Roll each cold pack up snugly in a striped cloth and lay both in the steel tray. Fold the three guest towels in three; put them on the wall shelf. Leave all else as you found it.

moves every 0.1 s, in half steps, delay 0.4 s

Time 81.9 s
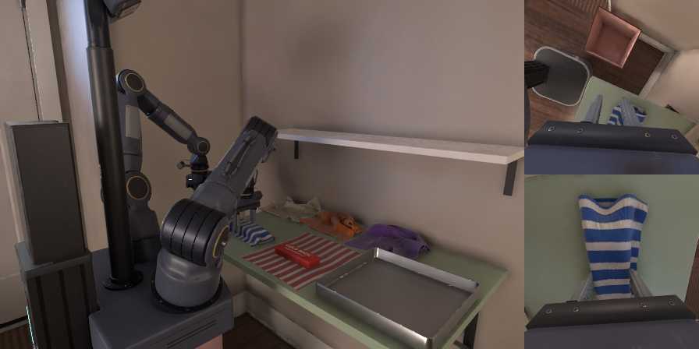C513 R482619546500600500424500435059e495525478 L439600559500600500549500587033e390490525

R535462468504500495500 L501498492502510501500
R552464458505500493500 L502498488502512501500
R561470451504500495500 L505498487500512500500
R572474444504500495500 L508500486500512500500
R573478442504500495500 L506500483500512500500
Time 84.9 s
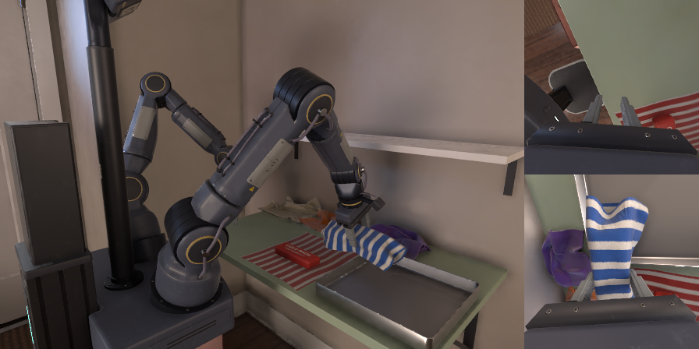C513 R571600479530592526430540440059e517500411 L471603514500600501597500526033e413492527

R545504466505500491500 L518508470498516499500
R544510468507500492500 L517510472500514500500
R542512467507500492500 L517512472500514500500
R539516470507500492500 L516514476500512500500
R538516472505500491500 L513514477501514498500
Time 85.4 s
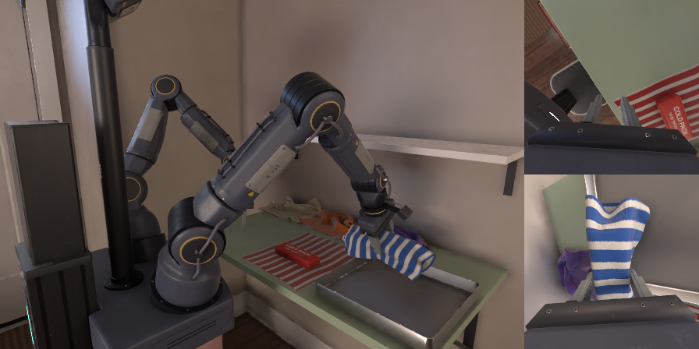C513 R585600469536588531433547442060e520502404 L477605505500600500600500510033e422494527

R535516475505500493500 L512514479501512498500
R529512479505500493500 L509510482500510500500
R519508484504500495500 L505508487500508500500
R510504491503500497500 L503504493
hold
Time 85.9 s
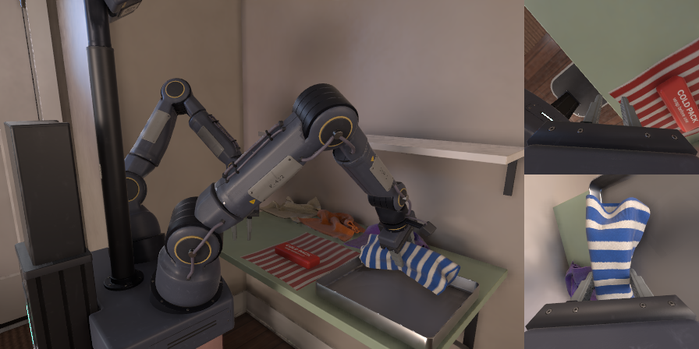C513 R596605461542583536437555445060e524508398 L482609498500600501600500497033e430497526

R500496500 L498500499
hold
hold
hold
hold
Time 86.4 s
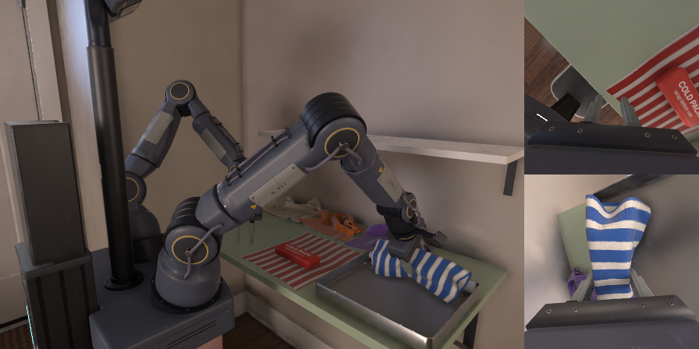C513 R600607458544581538438558447059e527511395 L483610495500600501600500493033e434499525

R496496500 L496498500
R495496502 L495498502
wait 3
R499498502
R499500502
R500504504
